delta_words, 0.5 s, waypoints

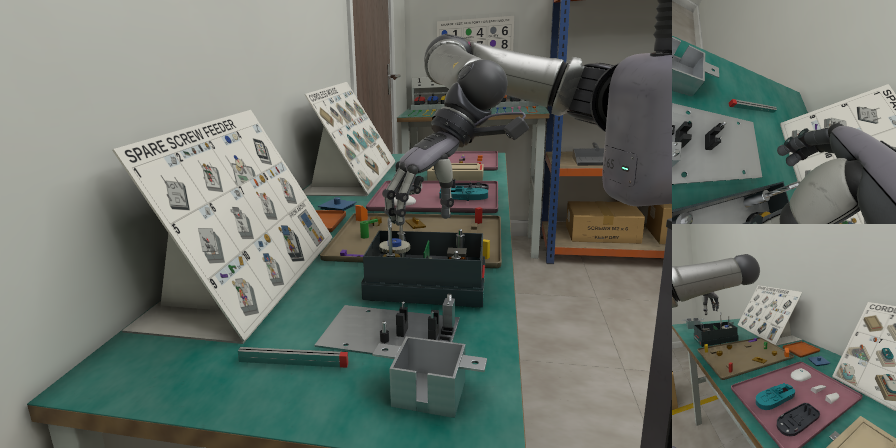R 107 230 749, -7 100 -4, -91 -8 -40, 67, tips 12 -1 105, 20 79 106, 5 79 106, -8 34 55. Base. Camera 369, -2 30 95, 100 6 0

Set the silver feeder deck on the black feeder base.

R left 13 down 6 near 62 tipaway 1 cw 24 tipright 2 open 1t500500500i500500500m500500500r500500499 B500500500
